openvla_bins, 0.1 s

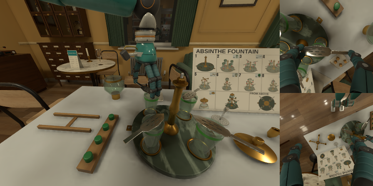R 343 -146 -64, 0 87 50, -91 -21 37, 126, tips 0 -75 146, 12 74 147, -12 74 147. L 16 -28 357, 0 87 50, -53 -42 74, 116, tips 0 67 146, 12 -66 147, -12 -66 147. Base. Head 25 30. Camera 301, 0 -87 -50

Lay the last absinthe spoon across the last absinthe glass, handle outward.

128 128 128 128 128 128 255 128 128 128 128 128 128 128 128 128 131 128 129 128 121 124 204 128 128 128 128 128 128 128 128 128 128 128 128 128 128
